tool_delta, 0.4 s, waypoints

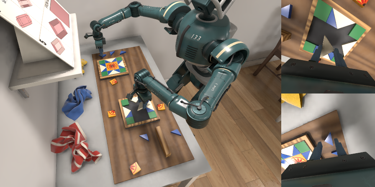R -299 792 1060, 1 100 0, -13 0 99, 40. L 3 767 564, 0 100 0, -50 0 87, 39. Base. Camera 842, -1 77 64, 100 1 0

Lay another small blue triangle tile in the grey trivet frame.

R500500500500500500500 L534451512500500526490 B500500500
